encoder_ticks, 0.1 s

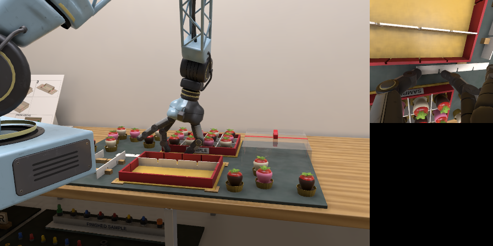R joints 30 45 35 112 -18 36 -96, 649 35 42, -8 23 -97, -32 91 24, 47, tips 0 -36 176, 30 125 157, 0 34 178, -30 125 157. Torso joints 548. Camera -206 -567 353, 81 54 -21, 55 -83 -2
2387,2555,2445,3318,1841,2461,952,47,0,-36,176,30,125,157,0,34,178,-30,125,157,548

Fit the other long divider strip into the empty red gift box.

2371,2550,2447,3331,1843,2448,969,46,0,-35,175,30,125,156,0,34,178,-30,125,157,548
